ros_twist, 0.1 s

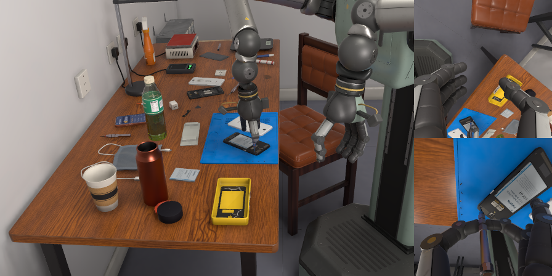R 459 -99 60, -9 3 -100, -36 -93 0, 5, tips 0 -13 129, 23 81 144, 0 10 131, -23 81 144. L 472 292 216, 18 0 -98, 98 -2 18, 52, tips 0 36 145, 23 -34 146, 0 -34 146, -23 -34 146. Base. Camera 1056 971 770, -33 -80 -49, -90 42 -8

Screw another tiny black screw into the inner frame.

right_twist: {linear: {x: -0.006, y: 0.007, z: -0.005}, angular: {x: 0.00, y: -0.01, z: -2.23}}
right_gripper: {position: 0.000}
right_thumb: {thumb_x: 0.000, thumb_y: 0.000, thumb_z: 0.000}
right_index: {index_x: 0.000, index_y: 0.000, index_z: 0.000}
right_middle: {middle_x: 0.000, middle_y: 0.000, middle_z: 0.000}
right_ring: {ring_x: 0.000, ring_y: 0.000, ring_z: 0.000}
left_twist: {linear: {x: 0.000, y: 0.000, z: 0.000}, angular: {x: 0.00, y: 0.00, z: 0.00}}
left_gripper: {position: 0.052}
left_thumb: {thumb_x: 0.000, thumb_y: 0.000, thumb_z: 0.000}
left_index: {index_x: 0.000, index_y: 0.000, index_z: 0.000}
left_middle: {middle_x: 0.000, middle_y: 0.000, middle_z: 0.000}
left_ring: {ring_x: 0.000, ring_y: 0.000, ring_z: 0.000}
cmd_vel: {linear: {x: 0.000, y: 0.000}, angular: {z: 0.00}}
